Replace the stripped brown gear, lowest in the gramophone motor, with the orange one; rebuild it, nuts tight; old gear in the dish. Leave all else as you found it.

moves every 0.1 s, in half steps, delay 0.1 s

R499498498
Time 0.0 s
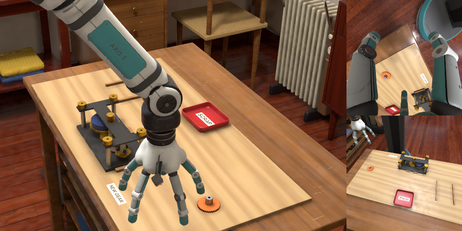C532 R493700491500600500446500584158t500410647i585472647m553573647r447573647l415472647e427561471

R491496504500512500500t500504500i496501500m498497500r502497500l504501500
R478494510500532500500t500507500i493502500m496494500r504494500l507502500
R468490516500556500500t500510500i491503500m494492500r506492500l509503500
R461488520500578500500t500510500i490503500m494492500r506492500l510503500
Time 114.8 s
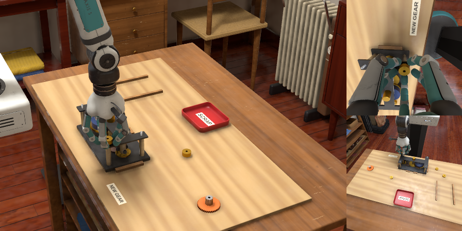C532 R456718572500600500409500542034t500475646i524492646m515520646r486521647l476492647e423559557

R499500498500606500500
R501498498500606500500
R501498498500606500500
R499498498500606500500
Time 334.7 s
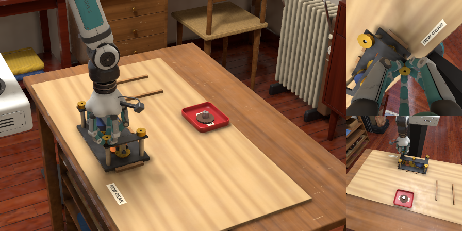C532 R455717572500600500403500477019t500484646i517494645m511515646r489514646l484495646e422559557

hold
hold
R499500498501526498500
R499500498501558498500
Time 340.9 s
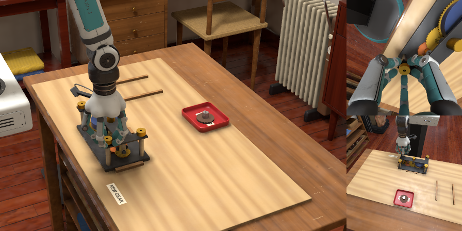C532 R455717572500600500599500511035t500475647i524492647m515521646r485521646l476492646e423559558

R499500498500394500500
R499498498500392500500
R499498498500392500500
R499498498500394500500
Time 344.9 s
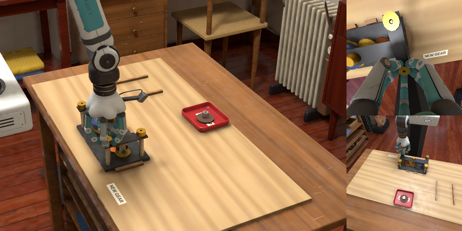C532 R455718572500600500431500428021t500482647i517495647m511515646r488516647l483494647e423560558

R499498498500518500500t500499500i501500500r499500500
Ri501501499m500501499r499500499l500500499
Rt500498499i502501499m501502499r499501499l499499499
Rt500494499i507499499m504505500r496505499l495497499
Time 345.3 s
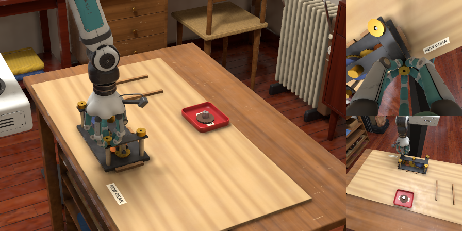C532 R455718572500600500417500444025t500480647i518493647m511517646r487517647l481494647e423559557

Rt500494499i507498499r497505500
Rt500496500i505498500m503502501r498503500l496499500
R499498498500484500500t500499500i501499500m501500500r500500501
R499500498500456500500r501499500
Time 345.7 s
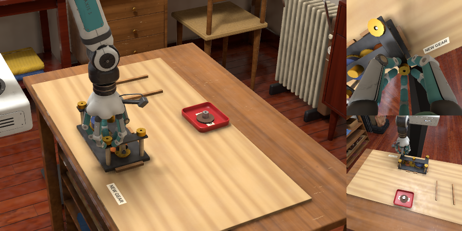C532 R455718572500600500417500444036t500475646i524492646m515521646r484521646l476492646e423559558

R499500498500428500500
R498498499500408500500
R498498499502398501500
R499498498502394501500
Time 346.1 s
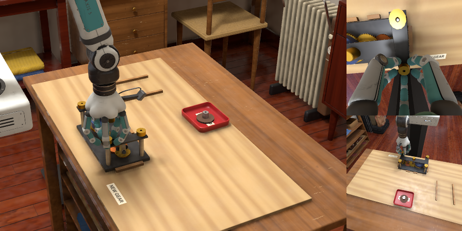C532 R455718572500600500445500416035t500475646i524492646m515520646r485521647l476492646e423559558

R499500498500394500500
R499500498500394500500
R499498498500394500500
R499498498502394501500
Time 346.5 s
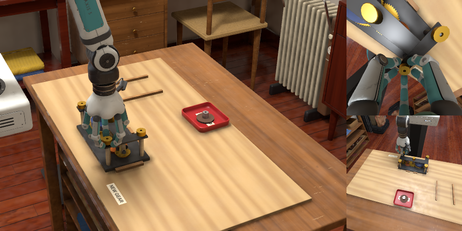C532 R455718572500600500530500405035t500475646i524492646m515520646r485521647l476492646e423560558

R499498498502392501500
R501498498500392500500
R501498498500394500500
R498500499500394500500
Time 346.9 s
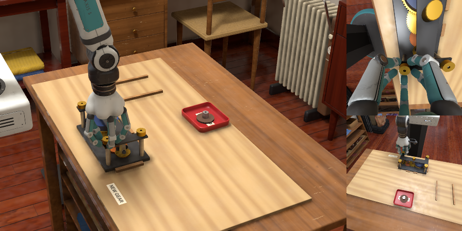C532 R455718572500600500589500455035t500475646i524492646m515520646r485521647l476492646e423559558

R499500498500394500500
R499498498500394500500
R501498498500394500500
R499498498500394500500
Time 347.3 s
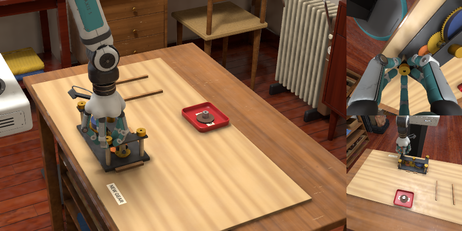C532 R455718572500600500595500531035t500475646i524492646m515520646r485521647l476493646e423559558

R499500498500394500500
R499498498500394500500
R498498499500394500500
R498498499500394500500
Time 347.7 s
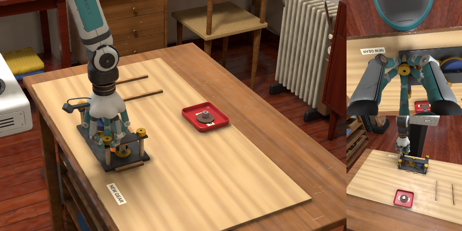C532 R455718572500600499545500589035t500475646i524492646m515520646r485521647l476493646e423559558

R499500498500392500500i501500500m500501500
R499500498500392500500t500504500i497501500m498498500r502497500l503501500
R499498498500394500500t500505500i496501500m498497500r503496500l504501500
R501498498500404500500m498497500r503496500
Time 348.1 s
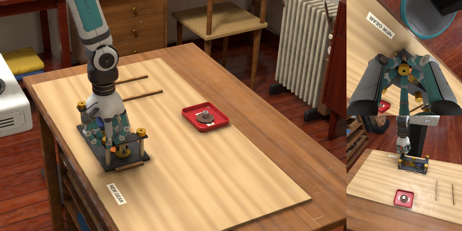C532 R455718572501600500467500594034t500475646i524492646m515520646r485520647l476493646e423559558

R501498498500418500500t500505500i496501500m498496500r503496500l504501500
R499500498500444500500t500505500i496502500m497497500r503496500l504501500
Rt500499500i496502500m497497500r503496500l504501500
R499498498500512500500i496502500m500501500r501499499l502501500
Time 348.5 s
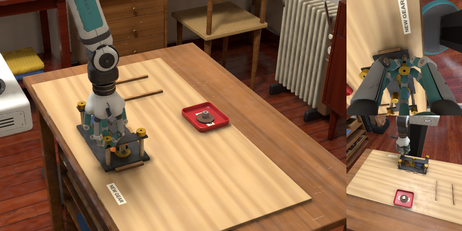C532 R455718572501600500420501560024t500481647i519494646m512517647r488516647l481494646e423559558

R499498498500544500500t500505498i496501498m498496498r503496497l504501498
R499500498500570500500t500511496i490503494m494491494r507490493l511503494
R499500498500590500500t500515493i484506489m490485490r511484489l517505490
R498498499500602500500t500514493i483506490m489485490r511483489l517505490
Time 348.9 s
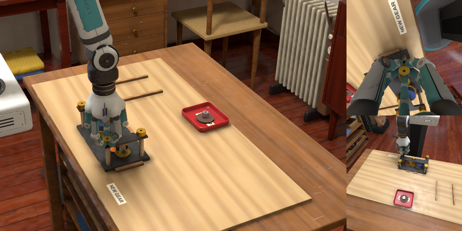C532 R455718572501600500433501574023t500480647i518494647m512516646r489516647l481494647e423559558

R498498499500606500500i484506490
R499498498502606501500m490486491
R499498498502606501500
R499498498500606500500
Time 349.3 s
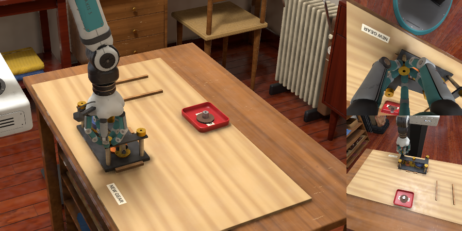C532 R455718572500600500511500599021t500482647i516494646m510515646r490515646l483495646e423560558

R499498498500606500500
R499498498500606500500
R499498498500606500500
R499498498500606500500
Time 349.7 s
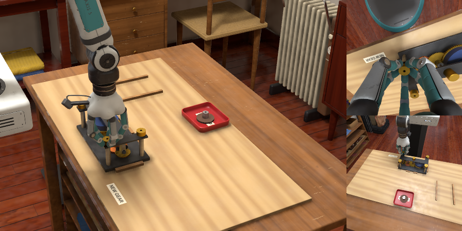C532 R455718572500600500572500570021t500482647i517494646m511515646r490516646l483495646e423560558

R499498498500606500500t500514492i485507491r509482489
R499498498500608500500
R499498498501608498500
R499498498501606498500
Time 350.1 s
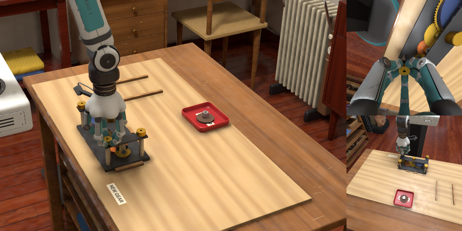C532 R455718572499600500599501488021t500482646i517495646m510515646r490515646l483495646e423560558

R499498498500606500500
R499498498500606500500
R499498498500606500500
R499498498500606500500
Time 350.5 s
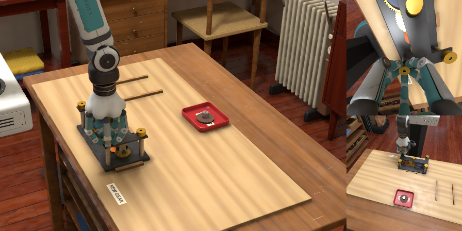C532 R455718572500600500561500421021t500482646i517495646m510516646r490515646l483495646e423560558

R499498498500606500500
R499498498500606500500
R499498498500606500500
R499498498500606500500
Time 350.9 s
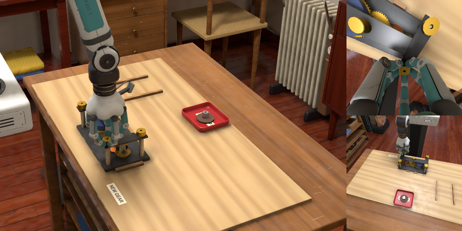C532 R455718572500600500487500401021t500482646i517495646m510516646r490515646l483495646e423560558

R499498498500598500500t500508496i492503495m495492495r505490494l509503495
R497498497500584500500t500501500i499500500m499499500r501499500l501500500
R497498497500560500500t500499500i501500500m500501500r500501500l499500500
R499498498500528500500m500501500r499501500
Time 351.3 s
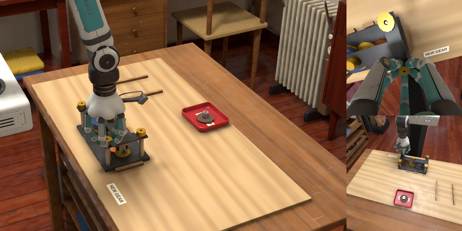C532 R455718572500600501425500434022t500481647i517494646m511516646r490516647l482495646e423560558

Rt500500499i501501499l499500499
Rt500500499m501501499r499500499
R499498498500500500500t500496499i504499499m503504499r497503499l496498499
Rt500495499i505498500m503504500r496503500l496498500
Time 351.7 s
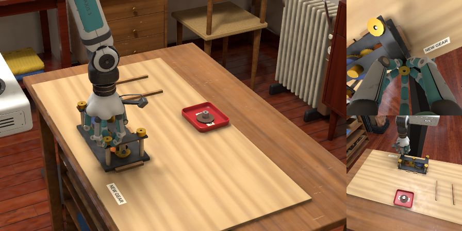C532 R455718572500600500417500444026t500479647i519494646m512517646r489517646l481494646e423560558

Rt500495500m503503501l496498501
R499500498500486500500t500498500m501501501
R498500499500460500500t500500501i501500501
R500498500500434500500
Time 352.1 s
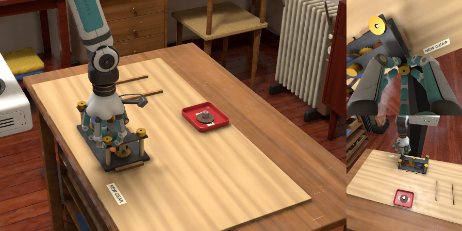C532 R455718572500600500422500437034t500474646i524492646m514521646r486520646l477492646e423560558

R501498498500412500500
R501498498501400498500
R499498498500398500500
R499498498500396500500
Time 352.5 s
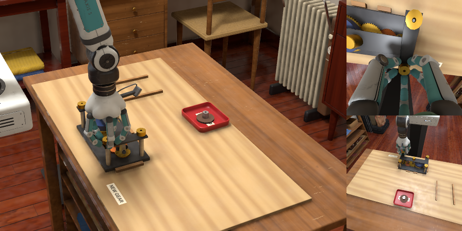C532 R455718572500600500477500403034t500475647i524492647m514520646r486520646l476492646e423560558

R499498498502396501500
R499498498502396501500
R499498498500394500500
R501500498500392500500
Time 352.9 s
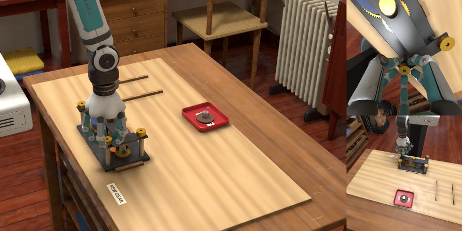C532 R455718572500600500552500414034t500475647i524492647m514520646r486520646l476492646e423559558

R500500500500392500500
R499498498500392500500
R499498498500390500500
R499498498500390500500
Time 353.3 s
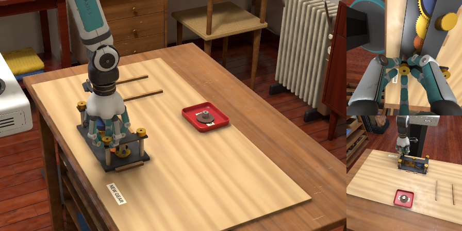C532 R455718572500600500598500478034t500475647i524492647m514520646r486520646l476492646e423560558

R499498498500392500500
R499498498500392500500
R499500498500392500500
R500500500500394500500
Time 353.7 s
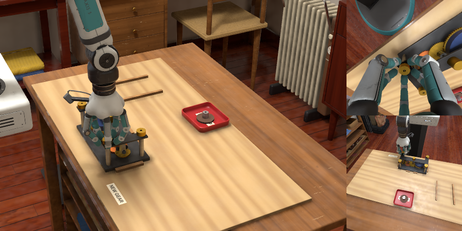C532 R455718572500600500583500556034t500475647i524492647m514520646r486520646l476492646e423559558

R500498500499396502500
R499498498500396500500
R499498498500396500500t500503500i498500500m500499500r501499500l501500500
R499498498500396500500t500506500i495501500m498496500r503496500l504501500
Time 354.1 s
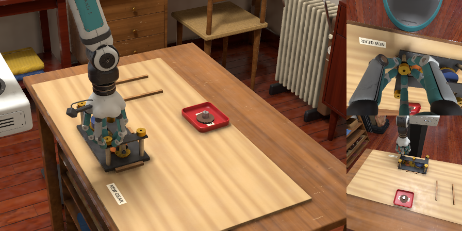C532 R455718572500600500520500598034t500475647i524492647m514520646r486520646l476492646e423559558

R499498498500396500500
R499500498500408500500t500506500i495502500m497496500r503496500l504502500
R499500498500424500500t500506500i495502500m497496500r503496500l504502500
R501498498500454500500t500501499i495502500m497496500r500499500l504502500
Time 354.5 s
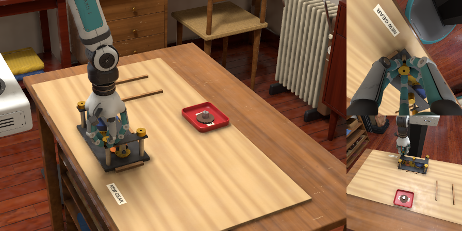C532 R455718572500600500451501587025t500481648i519494647m512517647r488517647l480494647e423559558

R500498500500486500500i494502500m497496500l501500500
R500500500500522500500t500507497i494502497m497495497r505493496l506501497
R501500498500552500500t500513494i488504492m493490493r509488492l512504493
R501500498500578500500t500517492i482507488m489486489r513483489l518506489
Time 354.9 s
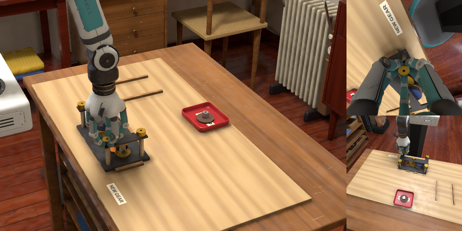C532 R455718572500600499450501586022t500481647i517494648m511515647r488516647l481494647e423559558

R500498500501594498500i482507488m489486489
R500498500501602498500r511482489l517504490
R500498500502604501500r510482489
R501498498502604501500r509482489l517503490
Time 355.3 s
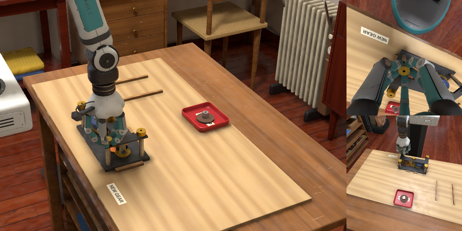C532 R455718572500600499517501599020t500483647i516494647m511514646r490516647l482495646e423560558

R501498498500604500500
R501498498500604500500
R501498498500606500500
R501498498500608500500i483508489
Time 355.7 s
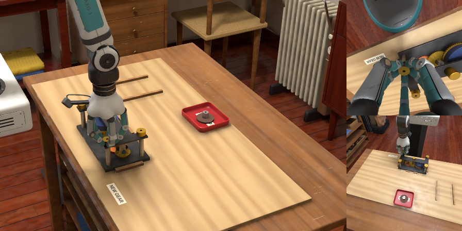C532 R455718572500600500581501559021t500483647i516494647m511514646r489516647l482495646e423560558

R499498498500610500500
R499498498501610498500
R499498498501608498500
R499498496500608500500
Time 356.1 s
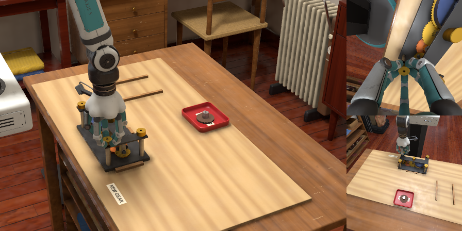C532 R455718572500600500598500482021t500483647i516494647m511514646r489516647l482495646e423560558

R499498496500608500500
R499498498500608500500
R499498498500610500500
R497498497500610500500
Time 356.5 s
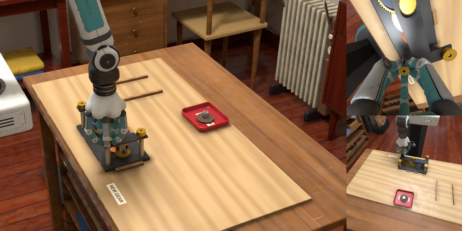C532 R455718572500600500555500416021t500483647i516494646m510514646r489516647l482495646e423560558

R497498497500608500500
R497498497500604500500t500514493i484509489m488486490r509481489l517502491
R497498497500604500500
R497498497500604500500
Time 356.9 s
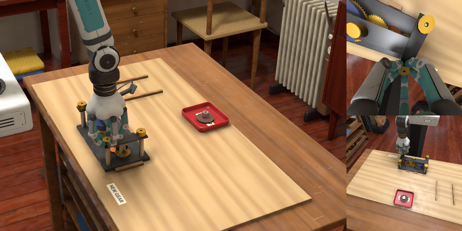C532 R455718572500600500479500402021t500483647i516494647m511514646r489516647l482495646e423560558

R497498497500598500500
R497498497500586500500
R496498499498564499500
R497498497498534499500
